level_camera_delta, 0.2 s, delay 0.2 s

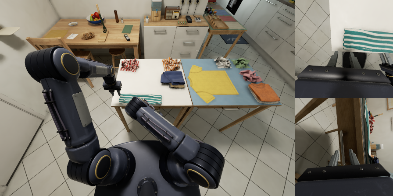R 52 806 392, -35 44 83, 0 -88 47, 32. L -229 640 464, 0 100 0, 100 0 -4, 37. Base. Head 0 56. Camera 1572, 0 83 56, 100 0 0

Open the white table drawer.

R500502505500500500500 L500500500500500500500 B500500500
